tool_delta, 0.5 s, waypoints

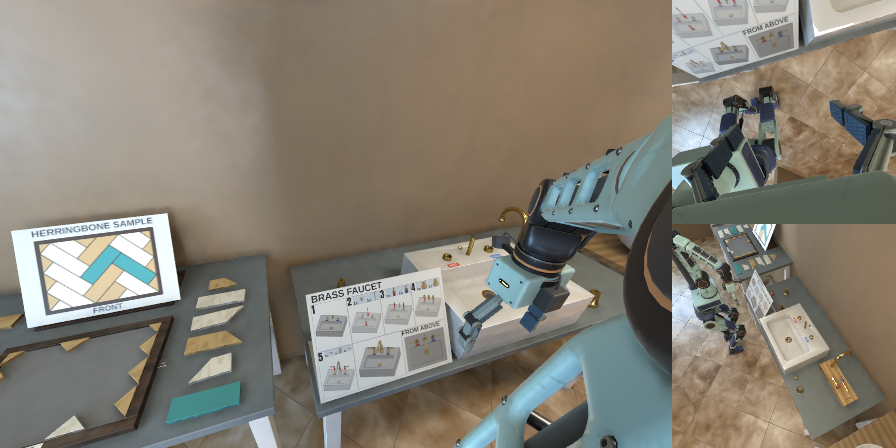R 310 428 299, 0 100 0, 96 0 28, 138. Base. Camera 764, 0 51 86, 100 0 0

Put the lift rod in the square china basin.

R500500500 B503477500
